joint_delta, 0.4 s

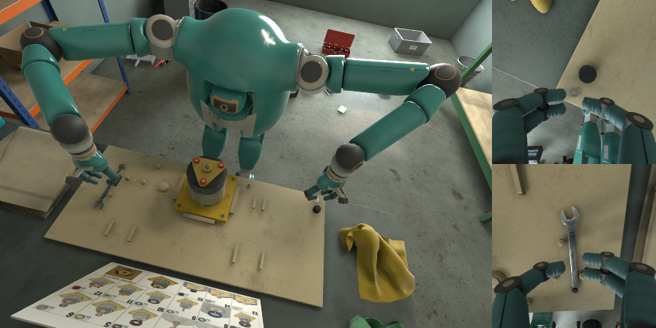R joints 78 81 -62 111 -92 82 -41, 460 -301 54, 0 1 -100, 1 -100 -1, 22, tips 0 -20 130, 12 19 131, -12 19 131. L joints 62 111 -65 137 -93 61 -16, 303 375 34, -1 0 -100, 44 -90 -1, 21, tips 0 20 129, 12 -18 131, -12 -18 131. Torso joints 428. Base. Camera 774 139 766, -59 -4 -81, -23 97 12

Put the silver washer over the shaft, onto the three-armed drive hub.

R500500500500500500500501t500499500i500500500m500500500 L476474486491455483520500t500500501i500500500m500500500 B500500500
